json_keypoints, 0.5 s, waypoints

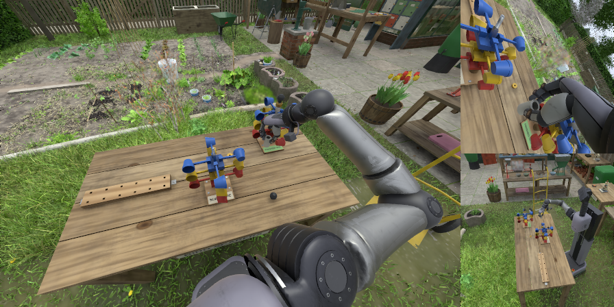R 369 -368 264, 1 -2 -100, 98 18 1, 15, tips 13 25 104, 20 51 105, 5 53 105, -8 36 47. Base. Head -33 50. Camera 114 -45 646, 54 -35 -77, -54 -84 0
{"arm": {"points": [367.8, -365.7, 384.3, 351.7, -371.2, 264.3, 386.2, -364.8, 264.5], "thumb": [13.4, 24.7, 104.1], "index": [20.0, 51.4, 104.9], "middle": [4.7, 53.5, 105.0], "ring": [-8.3, 36.4, 47.1]}, "base": [0.0, 0.0, 0.000], "head": [-0.576, 0.871]}

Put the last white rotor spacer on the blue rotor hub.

{"arm": {"points": [436.5, -202.5, 444.2, 430.0, -209.8, 324.2, 448.2, -201.1, 324.3], "thumb": [12.4, 37.7, 101.1], "index": [18.6, 46.2, 103.1], "middle": [4.6, 45.7, 102.1], "ring": [-8.3, 36.5, 47.1]}, "base": [0.1, 0.1, 0.000], "head": [-0.573, 0.871]}
